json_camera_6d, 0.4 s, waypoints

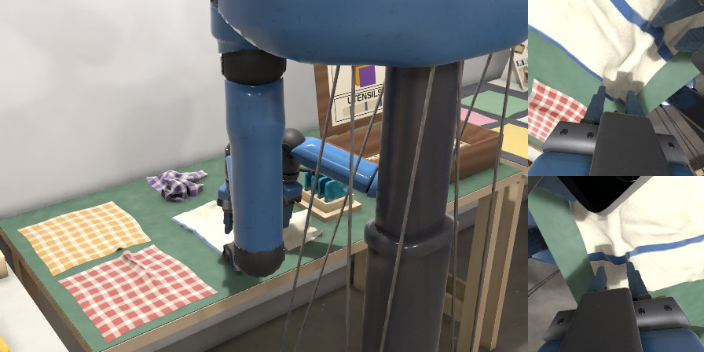R 37 111 1673, -12 85 51, -61 -47 64, 38. L -65 135 1599, -6 84 54, 89 29 -34, 38. Base. Camera 1678, -1 -91 -42
{"right": {"position": [0.037, 0.111, 1.673], "rotation": [-0.782, 0.238, -0.576, -0.612, -0.467, 0.638], "gripper": 0.038}, "left": {"position": [-0.065, 0.135, 1.599], "rotation": [0.443, -0.463, 0.768, 0.894, 0.289, -0.342], "gripper": 0.038}, "base": [0.000, 0.000, 0.000]}

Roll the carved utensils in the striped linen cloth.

{"right": {"position": [0.014, 0.115, 1.680], "rotation": [-0.776, 0.278, -0.566, -0.630, -0.397, 0.668], "gripper": 0.041}, "left": {"position": [-0.074, 0.146, 1.616], "rotation": [0.773, -0.277, 0.571, 0.633, 0.398, -0.664], "gripper": 0.042}, "base": [0.000, 0.000, 0.000]}
